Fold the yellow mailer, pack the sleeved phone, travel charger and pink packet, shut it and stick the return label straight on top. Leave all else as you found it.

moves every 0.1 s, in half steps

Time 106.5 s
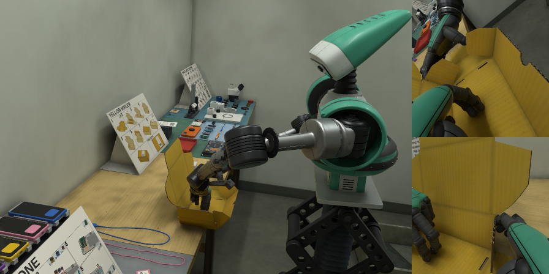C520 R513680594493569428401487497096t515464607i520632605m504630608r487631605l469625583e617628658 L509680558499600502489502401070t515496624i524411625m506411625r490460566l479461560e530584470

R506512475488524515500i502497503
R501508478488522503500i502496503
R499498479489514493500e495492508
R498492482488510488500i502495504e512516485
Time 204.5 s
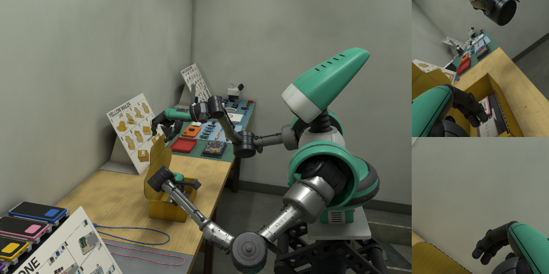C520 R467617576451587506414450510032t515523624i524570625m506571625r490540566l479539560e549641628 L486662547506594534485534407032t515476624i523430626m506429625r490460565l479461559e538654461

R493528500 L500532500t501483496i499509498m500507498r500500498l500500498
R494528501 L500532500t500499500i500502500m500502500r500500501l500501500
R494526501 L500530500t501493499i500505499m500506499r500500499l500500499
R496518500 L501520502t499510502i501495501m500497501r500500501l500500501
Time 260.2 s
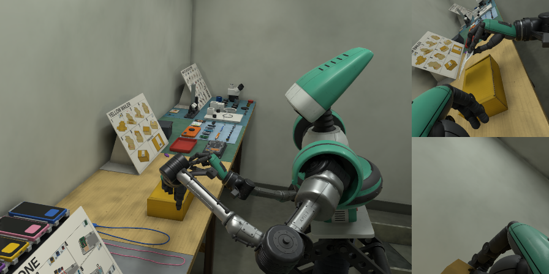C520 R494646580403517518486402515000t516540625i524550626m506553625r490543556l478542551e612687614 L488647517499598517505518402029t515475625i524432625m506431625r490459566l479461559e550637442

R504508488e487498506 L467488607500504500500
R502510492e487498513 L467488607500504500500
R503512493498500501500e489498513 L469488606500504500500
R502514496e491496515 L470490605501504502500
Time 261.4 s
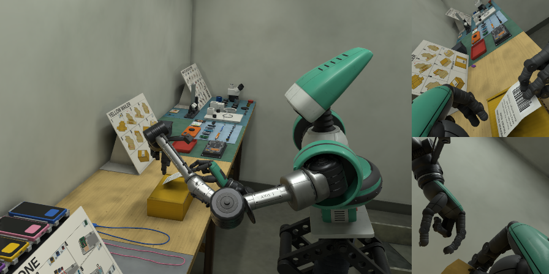C520 R495652577403517518486403519000t516540625i524550626m506553625r490543556l478542551e609686618 L473642567501599517499517401036t515479625i524428625m506428625r490459566l479461559e524635484

hold
R494506501501500497500
R486512504500500496500
R482514504500498496500
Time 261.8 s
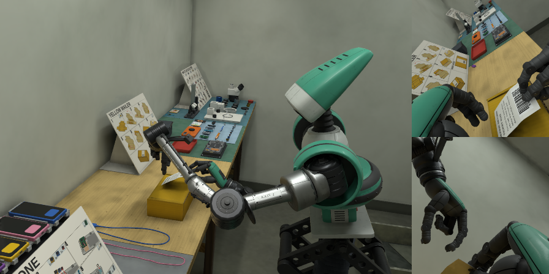C520 R493653578403519518485403519000t516540625i524550626m506553625r490543556l478542551e609686618 L473642567500598517499517402036t515479625i524428625m506428625r490459566l479461559e524635483

R484514505499498494500
R490516504498498489500
R496516500497500483500e499498503
R500514500496500479500e495498508
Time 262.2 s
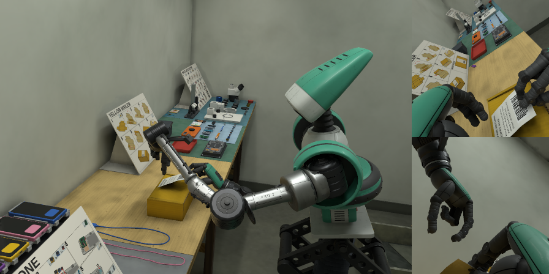C520 R491657578405526516478405520000t516540625i524550626m506553625r490543556l478542551e609686617 L473642567500598517499517402036t515479625i524428625m506428625r490459566l479461559e524635483

R502514499496500474500e501500502
R503514498495500473500e502500499 L500500500
R503512498496500474500e493498504
R502508499497500483500e494498509
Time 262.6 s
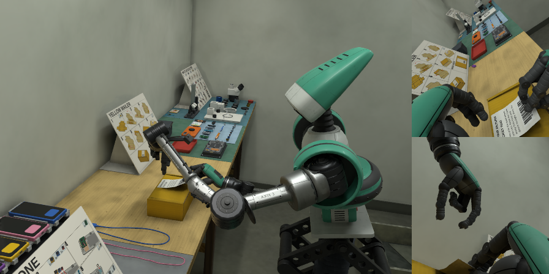C520 R492660578411543515461411523000t516540625i524550626m506553625r490543556l478542551e608686618 L473642567500598517499517402036t515479625i524428625m506428625r490459566l479461559e524635483

hold
hold
hold
L498514520494502501500
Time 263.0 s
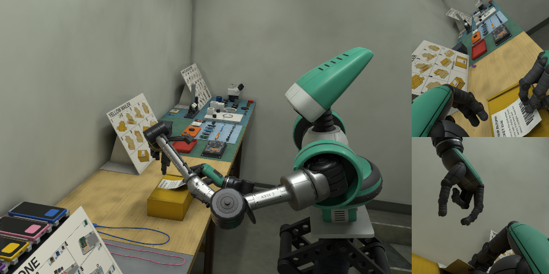C520 R492661578412545515459412524000t516540625i524550626m506553625r490543556l478542551e607685618 L473642567500598517499517402036t515479625i524428625m506428625r490459566l479461559e524635483

L496530543487504501500
R501500502 L493540558482506502500
L493538558482508502500
L495538553482508502500
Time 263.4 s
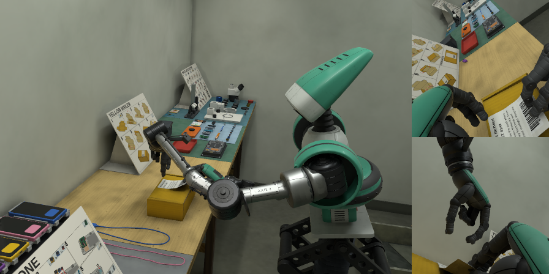C520 R492661578412545515459412524000t516540625i524550626m506553625r490543556l478542551e607685618 L471649576501600507495507400036t515479625i524428625m506428625r490459566l479461559e522632494

L496538547485506502500
L497540533489502502500
L499542517
L500538504
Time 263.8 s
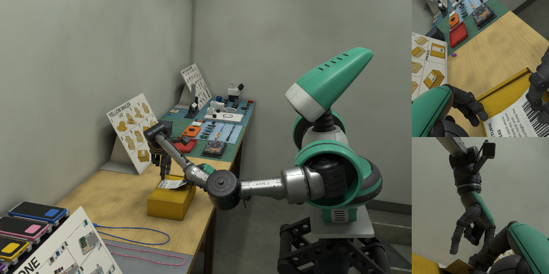C520 R492661578412545515459412524000t516540625i524550626m506553625r490543556l478542551e607685618 L470657583500600499492499400036t515479625i524428625m506428625r490459566l479461559e522631503

L500532500
L500524500
L502520499
Rt501510496i499495498 L502510499500502500500
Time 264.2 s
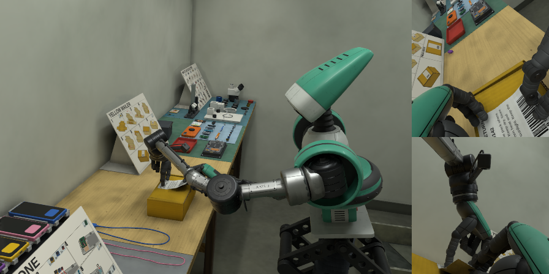C520 R492661578412545515459412524000t516540625i524550626m506553625r490543556l478542551e607685618 L470663583500600499492499400036t515479625i524428625m506428625r490459566l479461559e522634503

hold
L500506500
R500500500 Lt499500500
hold
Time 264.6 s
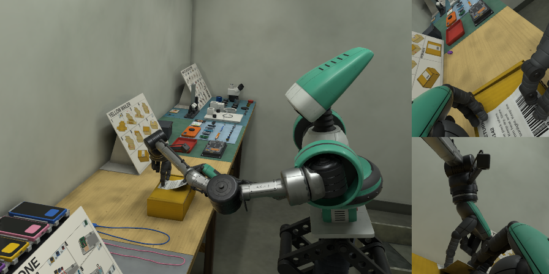C520 R492661578412545515459412524000t516540624i525550626m506553625r490543556l478542551e607685618 L470663584500600499492499400036t516479625i523428625m506428625r490459566l479461559e522634503

L508500498m501499501
L520490495t499500499
L529486494
L534492494
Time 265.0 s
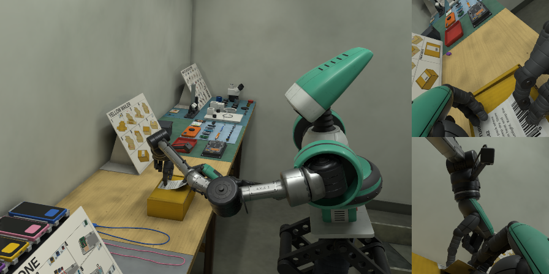C520 R492661578412545515459412524000t515540624i525550626m506553625r490543556l478542551e607686618 L474661583500600499492499400036t515479624i524428625m507427626r490459566l479461559e523635500

L527508495m499500500
L515518498t500500501e502508485
L503516498
L499512498
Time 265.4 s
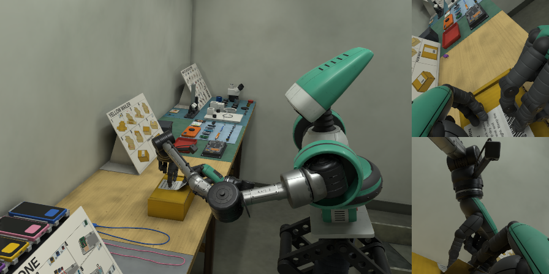C520 R492662578412546515458412524000t515540624i525550626m506553625r490543556l478542551e607685618 L477663582500600500492500400036t515479624i524429625m506427626r490459566l479461559e523637497

hold
Lm500501500
Li500498501
Rt501508498i498496499
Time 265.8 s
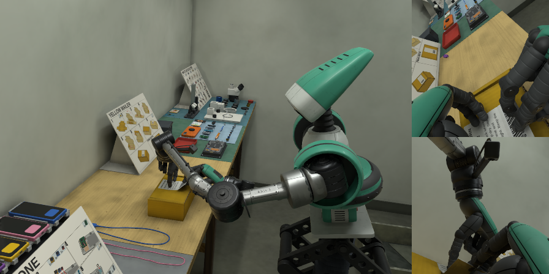C520 R492662578412546515458412524000t515540624i525550626m506553625r490543556l478542551e607685618 L477663582500600500492500400036t515479625i524429625m506428625r490459566l479461559e523637497

Rt500503499i499499499m500499499
Rt500499500i500501500m500501500
Ri501502500m500502500 Lt500499499
Rt500499499i501503500m500503500
